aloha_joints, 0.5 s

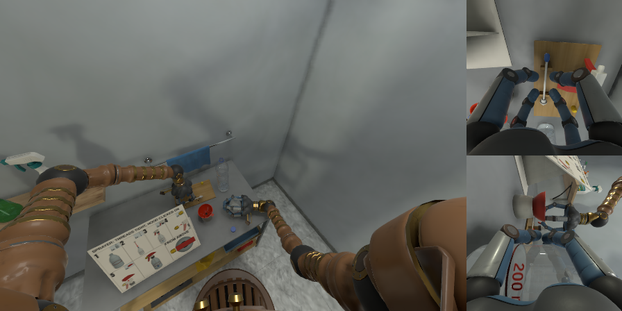R joints 47 11 -53 52 106 -80 -77, 566 -22 85, 19 98 -1, 70 -13 71, 11, tips 0 -21 176, 9 -2 175, -2 10 176, -27 1 175. L joints 36 75 -128 83 76 -54 -60, 649 233 83, -2 3 -100, 44 90 2, 38, tips 0 29 179, 29 0 179, 0 -29 179, -29 0 179. Torso joints 574. Base. Camera 116 -9 1038, 67 -10 -73, -14 -99 0
[0.633, 1.312, -2.233, 1.450, 1.333, -0.938, -1.039, 0.19, 0.000, 0.029, 0.179, 0.029, 0.000, 0.179, 0.000, -0.029, 0.179, -0.029, 0.000, 0.179, 0.820, 0.186, -0.930, 0.912, 1.842, -1.397, -1.336, 0.06, 0.000, -0.021, 0.176, 0.009, -0.002, 0.175, -0.002, 0.010, 0.176, -0.027, 0.001, 0.175, 0.574, 0.000, 0.000, 0.000]

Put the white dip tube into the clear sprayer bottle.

[0.694, 1.277, -2.236, 1.434, 1.303, -0.888, -1.155, 0.20, 0.000, 0.029, 0.179, 0.029, 0.000, 0.179, 0.000, -0.029, 0.179, -0.029, 0.000, 0.179, 0.813, 0.190, -0.929, 0.902, 1.854, -1.399, -1.345, 0.00, 0.000, -0.019, 0.175, 0.003, 0.000, 0.172, 0.000, 0.002, 0.172, -0.024, 0.000, 0.174, 0.574, 0.000, 0.000, 0.000]
